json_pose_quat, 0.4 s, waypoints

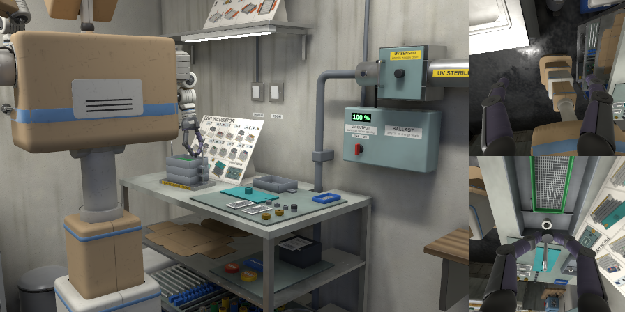R 321 -512 145, -20 -4 -98, 23 -97 -1, 16, tips 0 -15 145, 0 17 146. L 431 124 398, 1 0 -100, -1 -100 0, 126, tips 0 75 146, 0 -74 147. Base. Camera -1263 429 458, 80 -58 -18, -59 -81 -1
{"right": {"position": [0.321, -0.512, 0.145], "rotation": [0.007, 0.988, 0.116, -0.104], "gripper": 0.016, "thumb": [0.000, -0.015, 0.145], "index": [0.000, 0.017, 0.146]}, "left": {"position": [0.431, 0.124, 0.398], "rotation": [0.002, 1.000, -0.006, 0.003], "gripper": 0.126, "thumb": [0.000, 0.075, 0.146], "index": [0.000, -0.074, 0.147]}, "base": [0.000, 0.000, 0.000]}

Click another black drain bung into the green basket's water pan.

{"right": {"position": [0.320, -0.513, 0.132], "rotation": [0.010, 0.988, 0.114, -0.100], "gripper": 0.001, "thumb": [0.000, -0.002, 0.139], "index": [0.000, -0.005, 0.137]}, "left": {"rotation": [0.003, 1.000, -0.005, 0.006]}}
